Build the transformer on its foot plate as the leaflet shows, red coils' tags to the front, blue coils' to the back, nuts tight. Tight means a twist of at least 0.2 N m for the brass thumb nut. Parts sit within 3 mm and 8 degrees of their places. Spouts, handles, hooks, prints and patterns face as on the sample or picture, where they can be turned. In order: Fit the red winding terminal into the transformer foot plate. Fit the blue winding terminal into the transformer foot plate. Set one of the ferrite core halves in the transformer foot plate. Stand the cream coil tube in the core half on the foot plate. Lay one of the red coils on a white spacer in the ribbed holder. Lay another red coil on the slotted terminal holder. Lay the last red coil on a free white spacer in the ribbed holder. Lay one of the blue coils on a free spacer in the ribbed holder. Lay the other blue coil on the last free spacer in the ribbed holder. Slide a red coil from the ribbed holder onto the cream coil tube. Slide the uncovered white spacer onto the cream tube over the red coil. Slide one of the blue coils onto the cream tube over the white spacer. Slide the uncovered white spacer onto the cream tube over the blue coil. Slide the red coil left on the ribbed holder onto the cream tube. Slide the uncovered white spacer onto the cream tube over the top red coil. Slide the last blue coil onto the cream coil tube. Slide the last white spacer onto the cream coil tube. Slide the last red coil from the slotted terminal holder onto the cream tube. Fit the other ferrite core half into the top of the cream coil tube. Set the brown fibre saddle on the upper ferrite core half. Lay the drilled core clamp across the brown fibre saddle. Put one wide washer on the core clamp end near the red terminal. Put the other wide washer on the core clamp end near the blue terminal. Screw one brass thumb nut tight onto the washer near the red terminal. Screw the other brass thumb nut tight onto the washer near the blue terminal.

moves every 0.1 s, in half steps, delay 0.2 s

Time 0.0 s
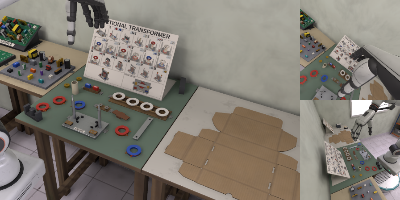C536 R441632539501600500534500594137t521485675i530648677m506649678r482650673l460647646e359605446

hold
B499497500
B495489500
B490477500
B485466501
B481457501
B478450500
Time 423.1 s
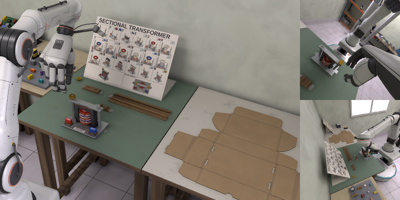C536 R421686530500600501480501402036t521538676i534595678m509595678r486558594l469555584e404612462

R487506516501464498500
R486506518500464500500
R487506523500464500500
R488506525501462498500
R490508526503464499500
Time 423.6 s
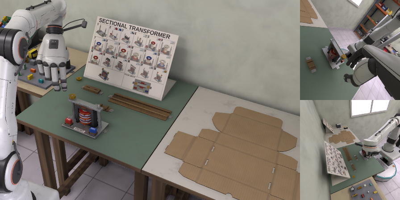C536 R417688536500600500515500401036t521538676i534595678m509595678r486558594l469555584e399613465

R490510531502464501500
R494510536500464500500
R498514549501464498500
R503518559503464499500
R507522571502462501500
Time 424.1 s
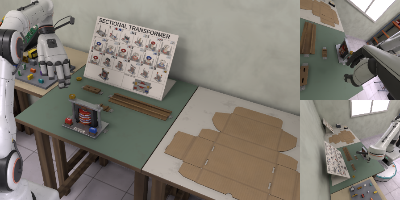C536 R416691546500600500548500412036t521538676i534595678m509595678r486558594l469555584e395617470

R511522577502462501500
R511524582504464500500
R512524580504464500500
R511524582504462500500
R511524582504462500500
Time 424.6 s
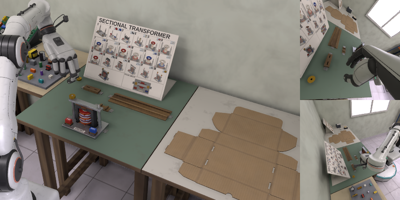C536 R418698567500600499576499435036t521538676i534595678m509595678r486558594l469555584e393628483

R511522582504464500500
R514522580504464500500
R513524576504466500500
R511524566504472500500
R507526542504482500500
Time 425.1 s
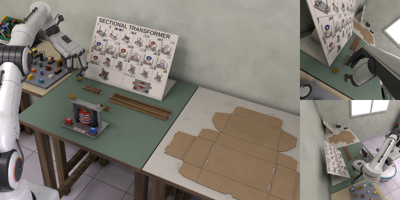C536 R421706589500600499593499465036t521538676i534595678m509595678r486558594l469555584e392644494

R504526517504492500500
R503518503
R502508501
hold
R503500497502500501500
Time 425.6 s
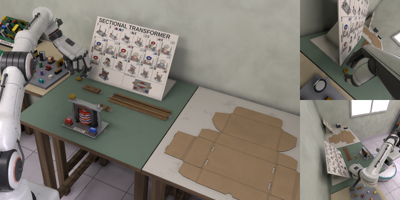C536 R421712595501600500596499473036t521538676i534595678m509595678r486558594l469555584e392648496

hold
hold
R501498498
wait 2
R503512497
R503524497
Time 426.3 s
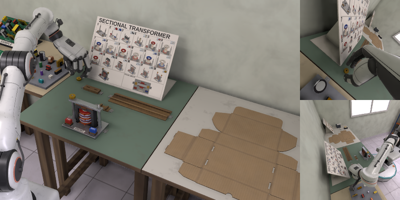C536 R422712595500600501596500473036t521538676i534595678m509595678r486558594l469555584e392647496

R503526497
R501518498
R501508498
hold
Rt501499500
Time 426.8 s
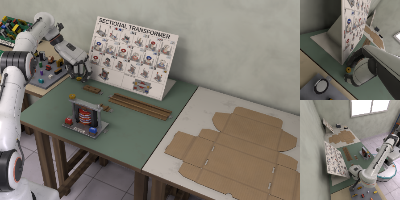C536 R422717596500600501596500473036t521538676i534595678m509595678r486558594l469555584e392648496

hold
Rt501502500i500498500m500497500
Rt501504500i500496500m500495500
Ri500496500
Rt501504500i500496500m500495500
Rt500504500i500496500m500495500
Rt500504500i500496500m500495500
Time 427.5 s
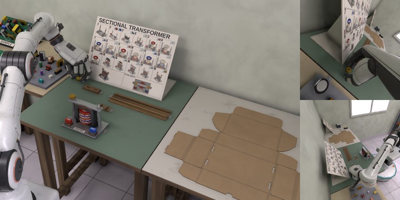C536 R422717596500600501596500473028t521541676i534590678m509590678r486558594l469555584e392648496

Rt500504500i500496500m500495500
Rt500505500i500496500m500495500
Rt500505500i500495500m500495500
Rt500501500i500495500m500500499
Rt500503499i500499500m500498499
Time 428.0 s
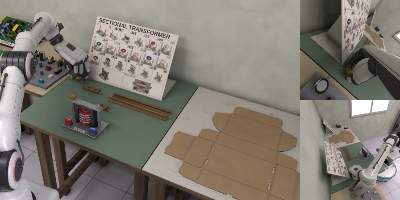C536 R422717596500600501596500473019t521544677i534584678m509584679r486558594l469555584e392647496

Rt501508498i499499499m500496498r500500499l501500499
Rt501513496i499497498m500494498r500500496l501501496
Rt501516496i499495498m499493498
Rr500500496l501501496
Ri499494498r500500496l501501497
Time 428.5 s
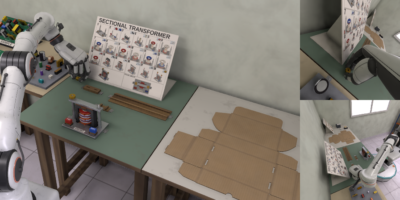C536 R422717596500600501596500473017t521545676i534584678m509583678r486558590l470556581e392648496

Rt501513497r500500496l501501497
Rr500501496l500501497
Rr500501496l500501497
hold
R501498496m500494497r499501496l500501497
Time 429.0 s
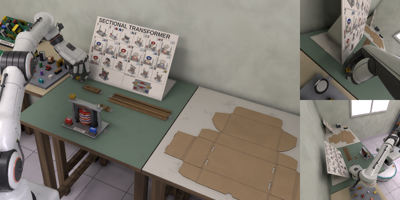C536 R422717596500600501596500473017t521545677i534584678m508583678r486558585l470558576e392648496

R502486494
R503474493500496500500
R508468484500484500500t500513496r500502498l500501498
R513472471500474500500
R515476463502468501500
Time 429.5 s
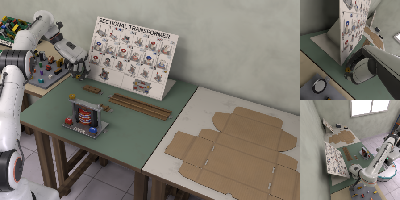C536 R423714594500600500598500478017t521545677i534584678m509583678r486559581l469559573e393642493

R515480461502466501500
R516482459500466500500
R516484459500464500500
R516482459500464500500
R518482460500464500500
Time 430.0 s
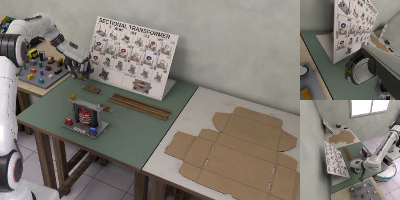C536 R427709584500600501599500511017t521545677i534584678m509583678r486561580l469560572e395620474

R518482460500464500500
R518484460500466500500
R516482459500466500500
R515484461500464500500
R518482460502464501500
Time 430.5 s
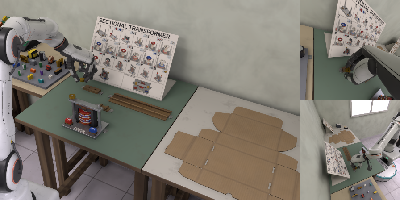C536 R431705573500600500590500544017t521545676i534584678m509583678r486561580l469560572e398608456

R518482460502466501500
R516482459500466500500
R515484461499464502500
R517484462499464502500
R518484460500464500500
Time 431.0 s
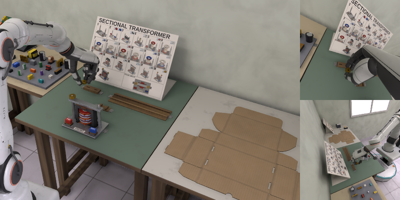C536 R435701563500600500569500572017t521545676i534584678m509583678r486561580l469560572e400602440

R516484459500464500500
R515484461499466502500
R517484462499466502500
R516484463499466502500
R515484463499466502500
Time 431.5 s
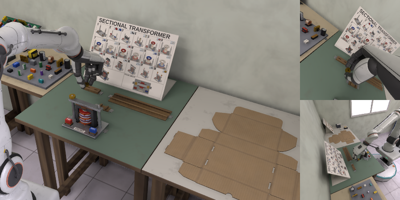C536 R440697552500600500540500591017t521545676i534584678m509583678r486561580l469560572e399599428

R515486463499466502500
R515484463502466501500
R515484461499464502500
R515484461499462502500
R516486463499464502500
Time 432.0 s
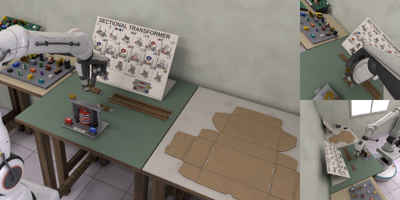C536 R444693542501600500508500600017t521545676i534584678m509583678r486561580l469560572e399599422

R517486462497464501500
R515486461497464501500
R515486461499464502500
R515484461499464502500
R515484461497462501500
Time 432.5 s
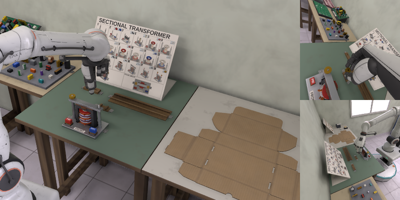C536 R448689532501600501474499597017t521545676i534584678m509583678r486561580l469560572e400599422

R515486461497462501500
R517486462497464501500
R516486459496464500500
R516486459496464500500
R515488461495464502500
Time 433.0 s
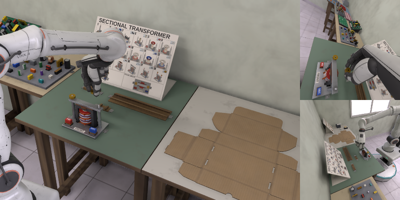C536 R452685521502600502442499582017t521545676i534584678m509583678r486561580l469560572e404599424

R515488461495464502500
R516486459496462500500
R516486459496464500500
R515488463496466500500
R512500470496472500500
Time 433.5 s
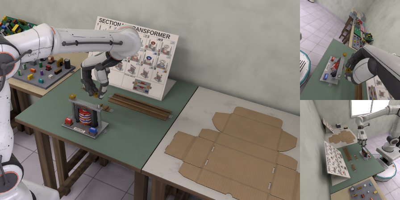C536 R456681511502600503418500557017t521545676i534584678m509583678r486561580l469560572e409600428

R508514479495480502500
R504522489495490502500
R502520494
R499510497
R499502497498500499500
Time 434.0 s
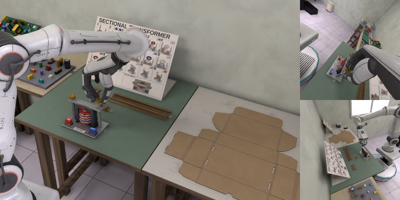C536 R458685506501600501410500544017t521545676i534584678m509583678r486561580l469560572e413601431

hold
hold
hold
Rt499512497r499501499
hold
hold
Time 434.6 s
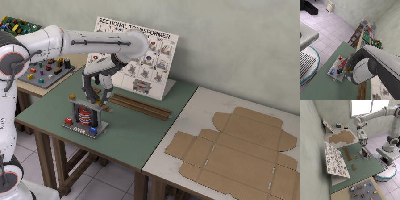C536 R458685506501600500410501544017t521545676i534584678m509583678r486561580l469560572e413601431

R500504500
R501508503t500509498i499496499m500495498
R499508502499500502500
R498506499
R499508497
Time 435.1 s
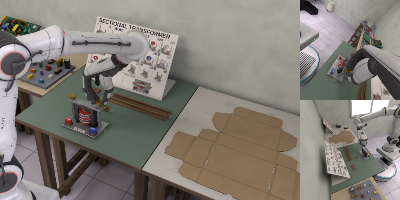C536 R458687506500600500410500544017t520545677i533583678m509583678r485561579l469560572e413602432

R501510498
R501512498
R500512500
R500508500
hold
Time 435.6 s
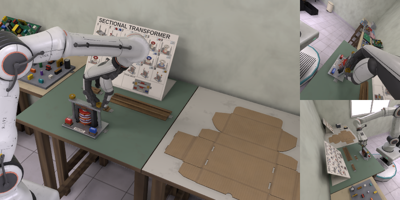C536 R458689506500600500410500544017t520545677i533584678m509583678r485561579l469560572e414602432

Rt501511497i499495498m500494498
Rt501512497i499494498
R501502498500504500500t502515496i499493498m500492497l500500501
R501502498500528500500t502520494i499491497m499490496
R501504498500554500500
R501502498501576498500t502520494
R501502498501590498500i498491497
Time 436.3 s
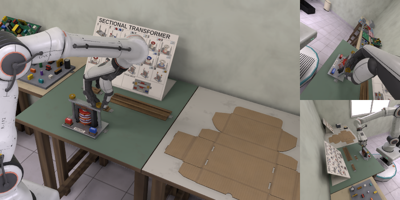C536 R459690506500600500417500556016t521546677i534583678m509582678r485561579l468560572e410601428

R501502498501588498500l501500500
R501502498503582499500
R501502498503576497500
R501502498501566496500
R501502498501556496500
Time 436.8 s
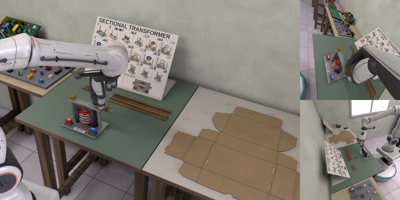C536 R459690506499600500481500598016t521546676i534583678m509582678r485561579l468560572e391599413

R501504498501550498500
R501504498499550497500
R501504498499548497500
R501504498499544497500
R501504498499540497500
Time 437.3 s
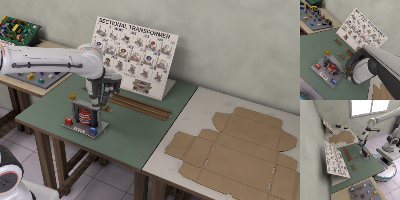C536 R459690506499600500533500594016t521546676i534583678m509582678r485561579l468560572e381601402

R501504498499540497500
R501504498498540499500
R501504498498540499500
R501504498499544497500
R501504498499546497500
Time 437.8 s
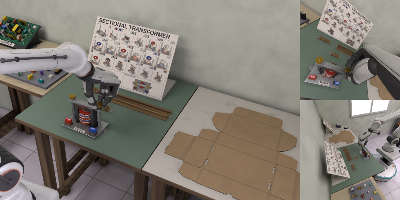C536 R459690506499600500567500574015t521546676i534583678m509582678r485561579l468560572e381602397

R503504499498546499500
R503504497498546499500
R503504497498552499500
R503504497498568499500
R503502499496582500500
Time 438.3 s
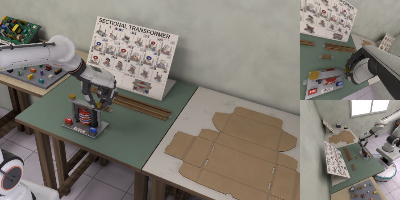C536 R459689506500600502592500539015t521546677i534583678m509581678r485561579l468560572e387601398

R503502499496592500500
R503502497496600500500
R501502496496606500500
R501502498496608500500
R501502498497608501500
